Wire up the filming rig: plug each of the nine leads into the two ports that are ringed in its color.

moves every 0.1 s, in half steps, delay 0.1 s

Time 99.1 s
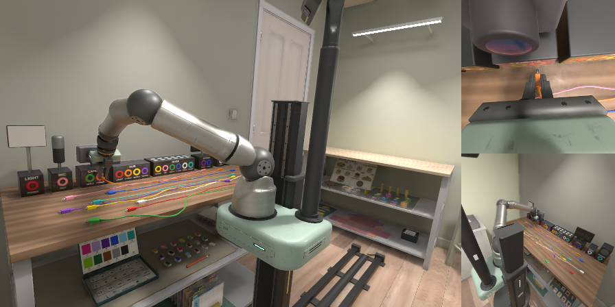C510 R364586502470591530570500571011e441507421

R491502511
R487500513
R486500514
R482500517
R480500516
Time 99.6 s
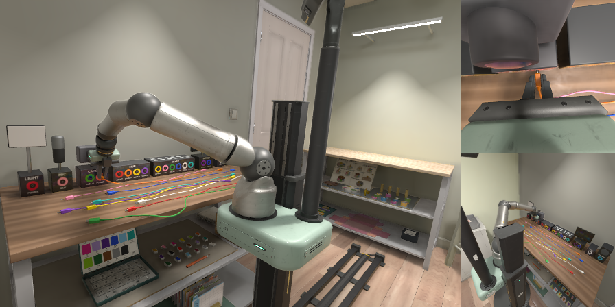C510 R362586505471591529571499571011e439510424

R482500512
R486500510
R493500503e501504491
R501500496
R502500494
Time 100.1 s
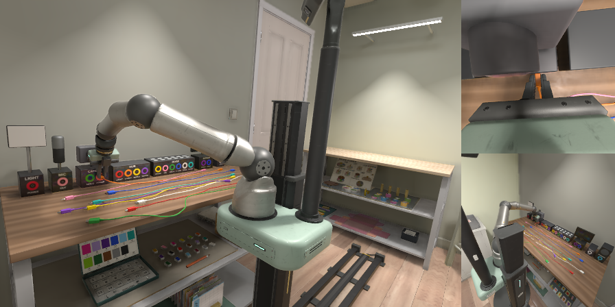C510 R361586506472591529571500571011e438511425

hold
hold
R502498494500500500510
hold
hold
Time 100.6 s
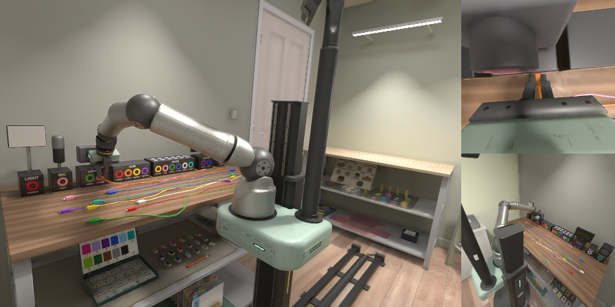C510 R361586505470590530571500571021e439510423

hold
R507490497
R517468492500502500500
R539454499500510500500
R562454519500518500500
